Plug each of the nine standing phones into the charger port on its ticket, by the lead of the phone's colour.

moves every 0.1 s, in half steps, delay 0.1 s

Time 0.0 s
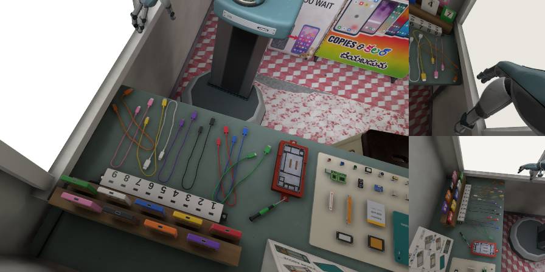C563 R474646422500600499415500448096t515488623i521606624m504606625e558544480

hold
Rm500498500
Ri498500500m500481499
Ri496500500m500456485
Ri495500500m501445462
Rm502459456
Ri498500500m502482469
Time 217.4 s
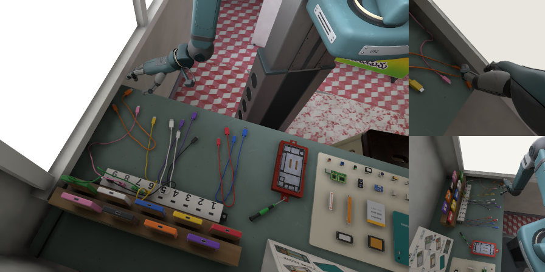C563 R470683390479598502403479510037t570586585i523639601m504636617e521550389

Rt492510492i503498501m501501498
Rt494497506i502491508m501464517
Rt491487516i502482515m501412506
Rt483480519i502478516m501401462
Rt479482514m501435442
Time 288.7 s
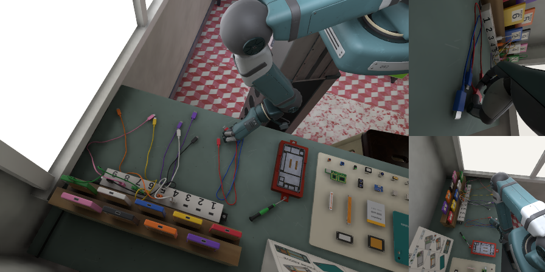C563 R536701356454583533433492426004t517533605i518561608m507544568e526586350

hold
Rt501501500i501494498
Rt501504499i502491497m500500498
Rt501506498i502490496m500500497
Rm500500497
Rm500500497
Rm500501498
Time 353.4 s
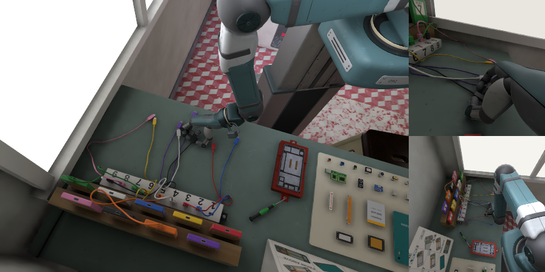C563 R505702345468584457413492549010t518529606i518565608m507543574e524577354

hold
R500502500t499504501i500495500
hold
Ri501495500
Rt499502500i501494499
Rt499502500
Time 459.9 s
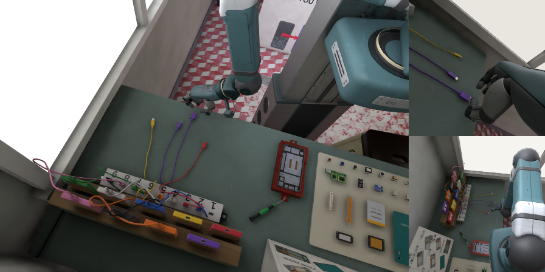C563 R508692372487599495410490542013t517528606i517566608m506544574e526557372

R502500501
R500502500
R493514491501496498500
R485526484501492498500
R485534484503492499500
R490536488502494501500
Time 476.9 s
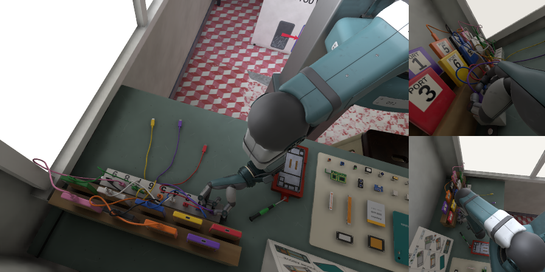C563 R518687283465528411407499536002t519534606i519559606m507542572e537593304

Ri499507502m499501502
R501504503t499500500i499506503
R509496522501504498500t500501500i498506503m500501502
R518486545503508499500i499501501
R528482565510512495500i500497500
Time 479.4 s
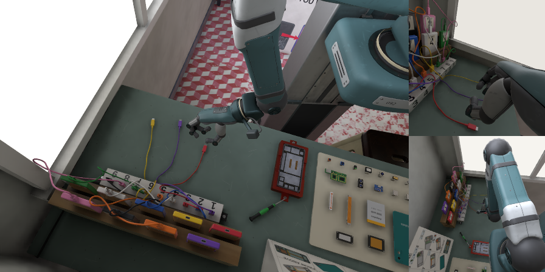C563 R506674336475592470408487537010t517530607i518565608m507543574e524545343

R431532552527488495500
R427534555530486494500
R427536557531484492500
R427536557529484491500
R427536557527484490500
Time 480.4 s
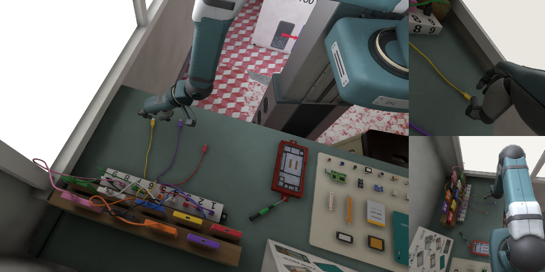C563 R471691363491599510400491503010t517530607i518565608m507543574e523555357

hold
hold
R500500500500500500500
hold
hold
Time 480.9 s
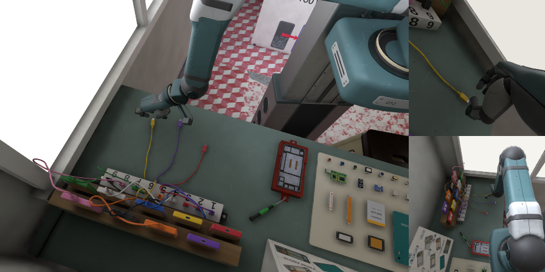C563 R471692363491599511401490503010t517530607i518565608m507543574e523555358

R497516497
R494534494500498500500
R494542492
R496538492500498500500
R499528496
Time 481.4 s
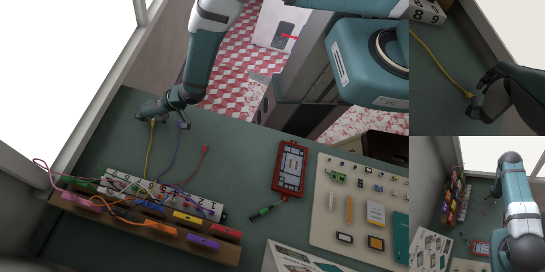C563 R470699362491599510400491502010t517530607i518565608m507543574e522563357

R501518498
R500512500
R500508500
hold
Rt500505500i500495500
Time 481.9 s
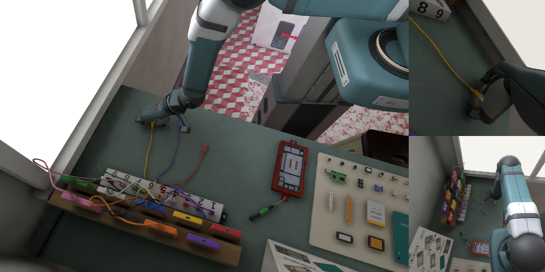C563 R470702362491599510400491502009t517530606i518565608m507543574e522566357

hold
Ri500495500
Ri501495500
Ri501495500
Rt500497500i500500499
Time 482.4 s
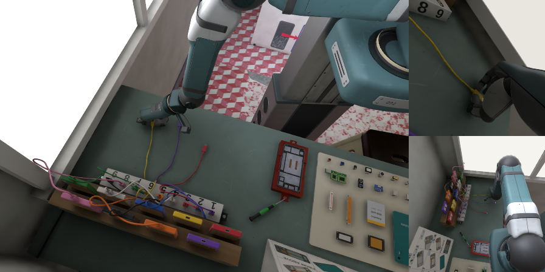C563 R470702362491599510400491502001t517534606i519558608m507543574e522566357

Rt501498500i500499499m500500498
R500502500m500500497
Rt500501500i500497499m500500497
Rm500500497
Rm500500497
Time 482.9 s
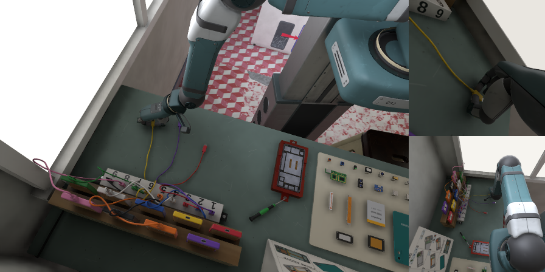C563 R470702362491599510400491502002t517534605i518557607m507544571e522566357

Ri500498500
Rm500500498
R500502500502498501500t501502500i501497499
R500502500510488501500t501506498i501494497
R500504500519478500500t501510496i502491495m500501498
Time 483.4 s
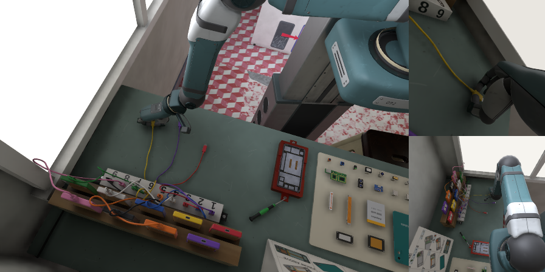C563 R470702362490599513401490498001t518534606i519557608m507544568e522566357

R500504500523474502500t501510495i502490494m500500497
R500504500525474502500t501511495i502489494
R500504500526474505500m500500497
R500506500526474505500
R500506500526474505500m500501498
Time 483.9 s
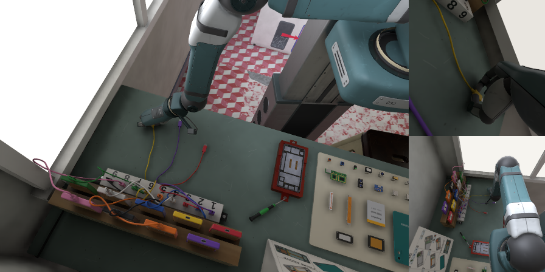C563 R470702362481592533405491470001t518535605i518557608m507544564e522567355

R502506501527476508500
R502506501526476509500
R502506501528478512500
R502506501528478512500
R503506499526480511500
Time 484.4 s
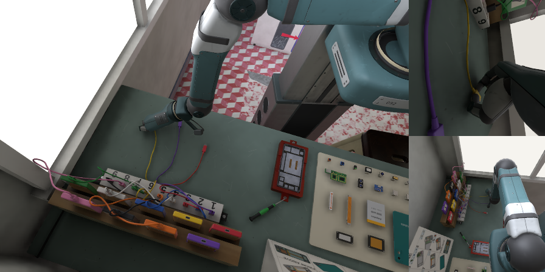C563 R469701362466581547413492451001t518535605i518557608m507545563e522571354

R503506499516488508500
R502506501
hold
hold
hold
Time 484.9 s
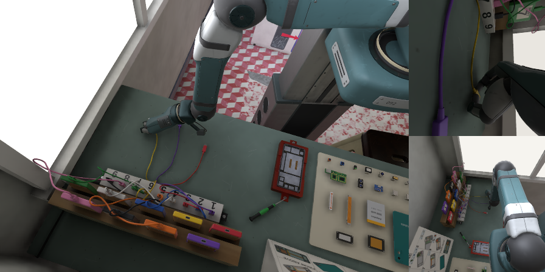C563 R469701362460576551416493446001t517535605i518557608m507545563e522573353

hold
R503476499494504498500
R503448497486510497500
R507432492478516501500
R517434489472520501500
R522442487470522500500
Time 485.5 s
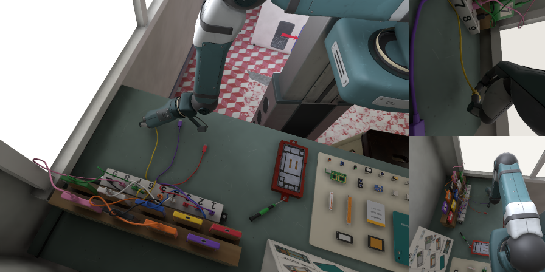C563 R471689360466584542411486456001t517535606i518557608m507545563e522559353

R522452487470522502500
R522458487470522502500
R524460487470522502500
R526464486470522502500
R527466484469522504500
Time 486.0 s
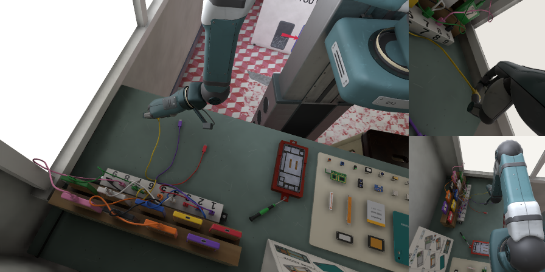C563 R478678356471593523405475481001t517535606i518557608m507545563e524547352

R528466480469520504500
R531468477469520504500
R537470475468520506500
R537472473468518506500
R540474470468518506500
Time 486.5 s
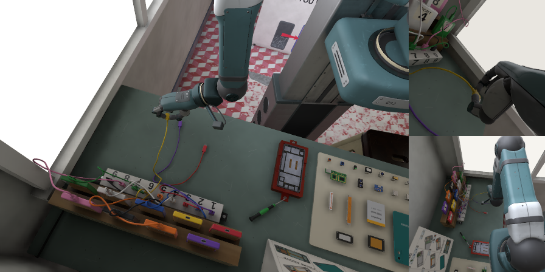C563 R488668348468595499406469510001t517535606i518557608m507545563e525540350

R544474467468516506500
R547476464466516505500
R548478460466514507500
R552480457466512507500i502488493
R552482455464512506500
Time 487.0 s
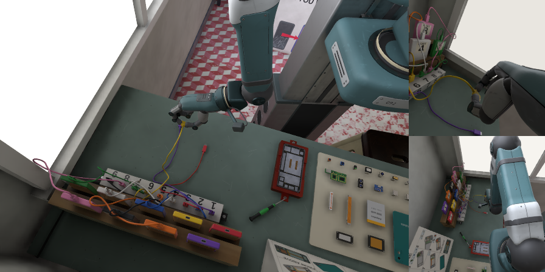C563 R499662338462590477410470530001t517535606i518557608m507545563e525539345

R550484454464510506500
R547484451464508506500
R542486449464506506500
R537488445463504508500
R528490444463502508500
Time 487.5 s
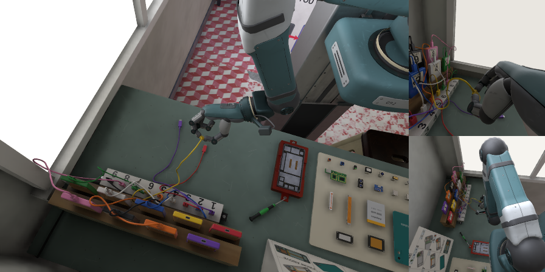C563 R512657323454573449414479547001t517535606i519557608m507545563e524546335

R523490442463500508500
R513492441463498508500
R507494439463496508500
R499496438462494510500
R494498439463494508500
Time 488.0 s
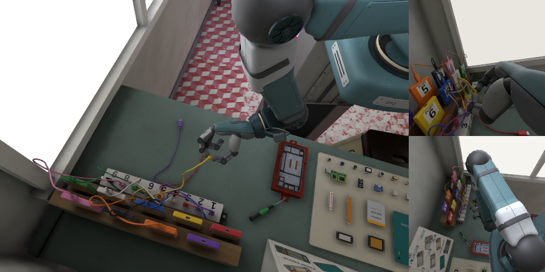C563 R514655308451550429414488550001t517535606i519557608m507545563e525556321

R490500439463494508500
R489500441466492507500
R492498450471494504500
R495498466480496503500
R498500482489498502500
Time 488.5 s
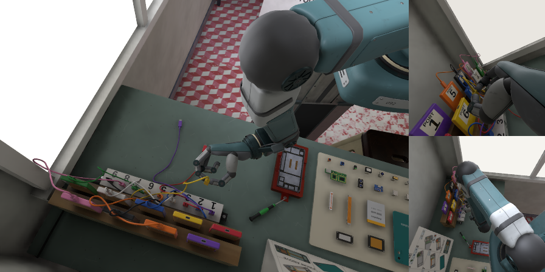C563 R511653294454526415412497547001t517535606i519557608m507545563e529563311

hold
R500500500500500500500
hold
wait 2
R491500484503496499500
R480502467507494498500
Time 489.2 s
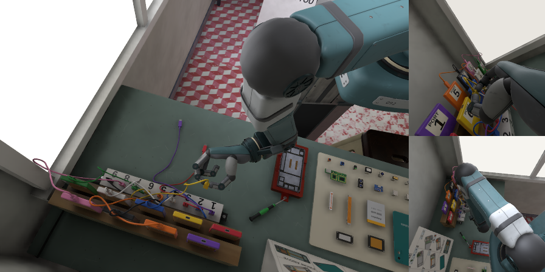C563 R511653292455525414411498546001t517535606i519557608m507545563e529562310

R471504456510492497500
R469502451512490496500
R466504446513490494500
R468506448512490496500
R477510462510492497500
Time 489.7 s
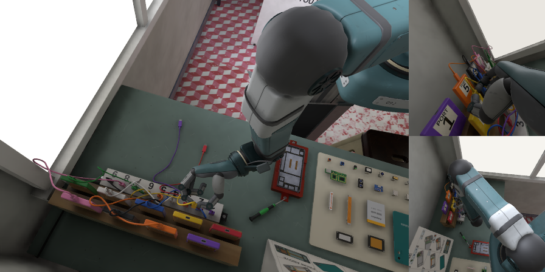C563 R502655277464535414407496537001t517535606i519557608m507545563e532554305

R487514476507496498500
R493510491
hold
R500500500
hold
R500500500500500500500
R502502501
R502504501
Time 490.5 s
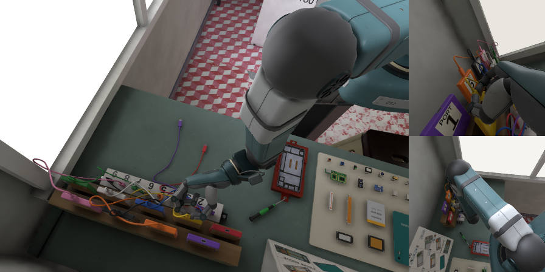C563 R501657275465538414407496536001t517535606i519557608m507545563e533555304

R502504501
hold
hold
hold
R500502500
R500504500
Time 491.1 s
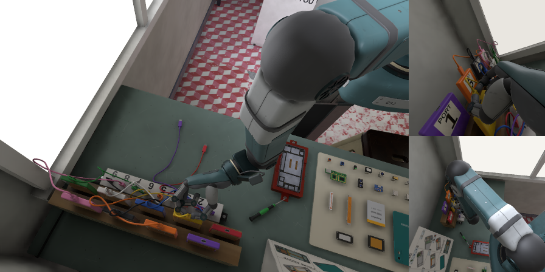C563 R501658276465537414407496536001t518535606i519557608m507545563e533555304

R500506500
R501506498
R501506498
R501506498
hold
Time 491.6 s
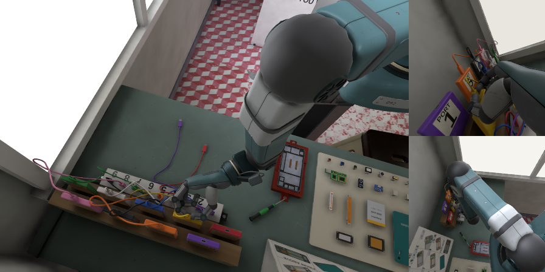C563 R501659275465537414407496536001t518534606i519557608m507545563e533556303

R500504500
hold
hold
hold
hold
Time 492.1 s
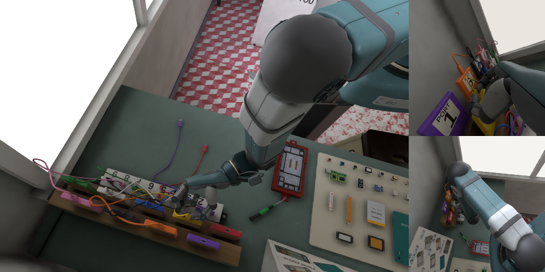C563 R501659275465537414407496536001t518534606i519557608m507545563e533556304

hold
hold
hold
hold
hold
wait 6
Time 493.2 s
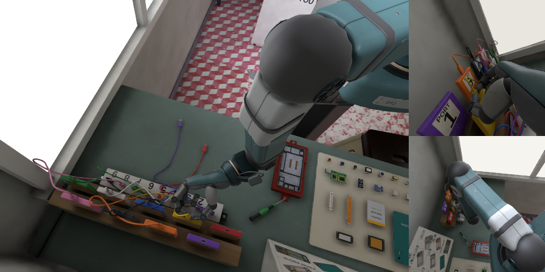C563 R501659275465537414407496536001t518534606i519557608m507545563e533556304

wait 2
R501504498
Rt501517491i503484490
R501504498t502520488i504481487
hold
R501506498t502520488
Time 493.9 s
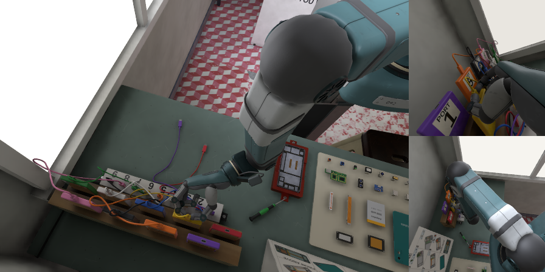C563 R501659275465537414407496536001t518535606i519557608m507545563e533556303

R501508498
R501510498
R501512498
R501512498
R503514499
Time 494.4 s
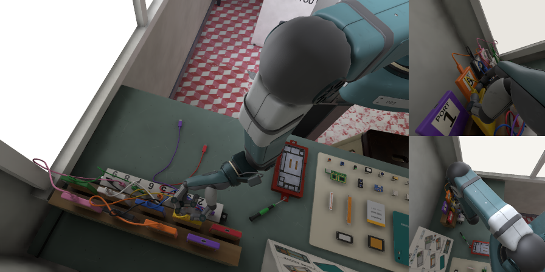C563 R501660275465537414407496536001t519535606i519557608m507545563e533557303

R503512499
R503512499500500500500
R501508498
hold
hold
R501504498t500518489i503482488
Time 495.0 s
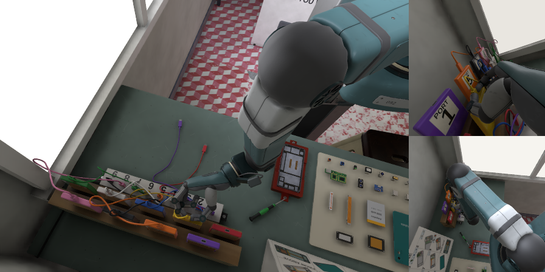C563 R501661275465537414407496536001t520535606i519557608m507545563e533559303

R501500498t499509496i501491494m500499504
Rt498499499i499502498m500500506
Rt498495501i499507499m500498508
Rt498494502i499507500m500498505
Rt499494501i499506501m499499504
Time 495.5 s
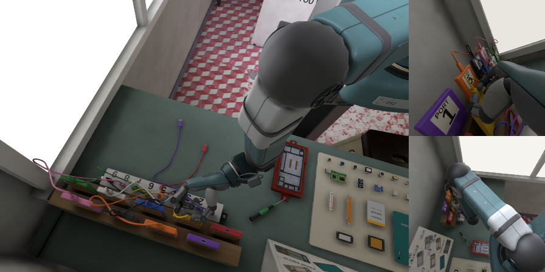C563 R501661275466537414407496536008t517531607i518564608m507542571e533558303

Rt500498500i500502501m499501503
Ri500499500
R502498505i500499500
R510494525503504499500
R516492550503508499500
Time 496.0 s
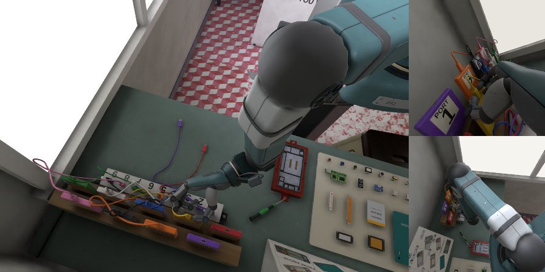C563 R502660278464538415407496537010t518529607i518564608m506543574e532558304

R525494573510510495500
R529498585518512492500
R527500590525512490500
R523504591527512489500
R513510588532510488500
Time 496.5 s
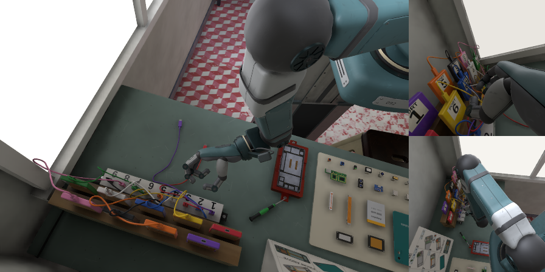C563 R508661300460555427411496546010t518529607i518564608m506543574e527553316

R503512586533508491500
R494514587535508491500
R489516585534506493500
R487518584535504491500
R486518586536502489500
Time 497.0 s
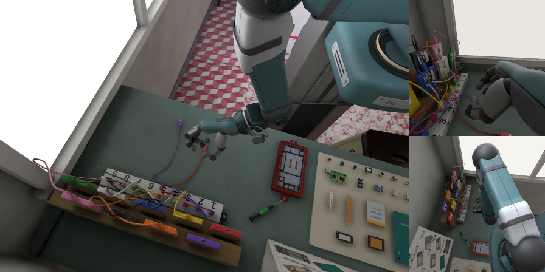C563 R507665323461578450413488548010t518529607i518564608m506543574e524547334

R484518588534502489500
R482520587532500488500
R479520588533498486500
R478520590533496484500
R478520592531494484500
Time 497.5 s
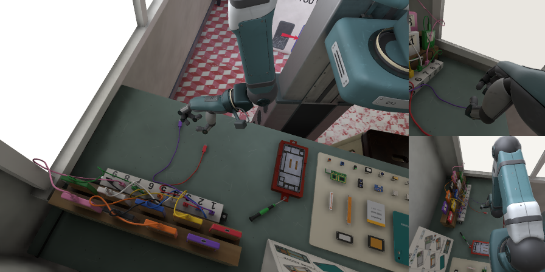C563 R502672349473594479410484542010t518529607i518564608m506543574e525542352

R478520590529494483500
R484518575524494485500
R489512555517496489500
R496506530508498494500
hold
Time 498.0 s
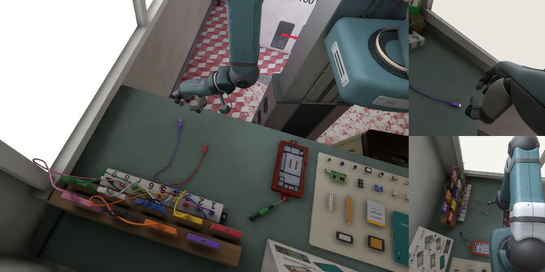C563 R499676364483598493407487536010t518529607i518564608m506543574e527540363

R501500503
hold
B499500501
B491500507
B477500518
B462499525
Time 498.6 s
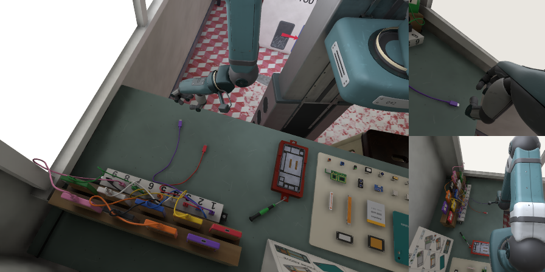C563 R499676363484598493407487533010t518529607i518564608m506543574e527540364

B451499529
R499500502 B446499534
B446499536
B451500534
B461500527
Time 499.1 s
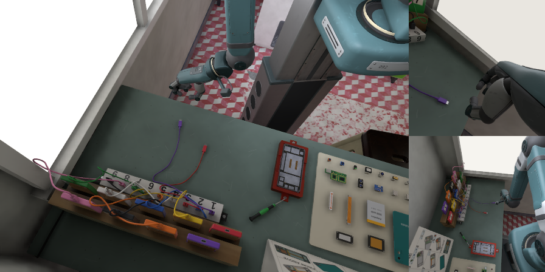C563 R498676375485598490403487520010t518529607i518564608m506543574e525540380

B476501517
B492501507
R500500496 B503501511
B508501528
R500500500 B511502546
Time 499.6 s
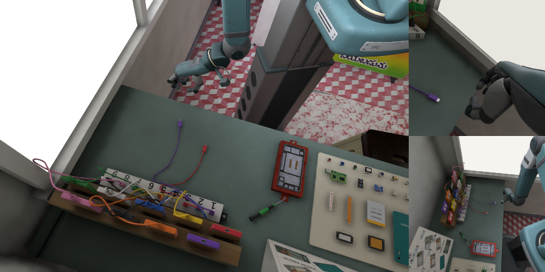C563 R497676377485598489402487514010t518529607i518564608m506543574e525540381

R500500500 B513502559
B515502566
R502500497 B517502571
B517502571
B516502568
